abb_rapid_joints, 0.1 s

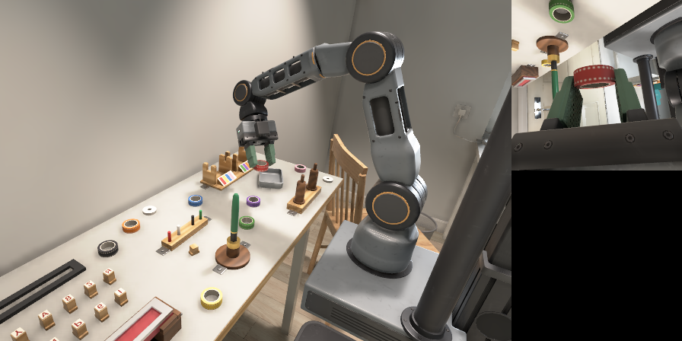R joints 5 16 104 21 94 28, 392 41 159, -50 40 -77, -61 -79 -1, 40. Torso joints 434. Base. Camera 46 704 494, 43 -79 -44, -86 -51 7
MoveAbsJ [4.6,15.6,104.5,20.9,94.5,27.7], vmax, fine, tool0;
g_MoveTo 39.8;
Set_torso [434.2];
Set_base [0.0,0.0,0.0];

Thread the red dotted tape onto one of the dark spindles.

MoveAbsJ [11.8,14.4,106.2,16.3,96.0,21.5], vmax, fine, tool0;
g_MoveTo 34.9;
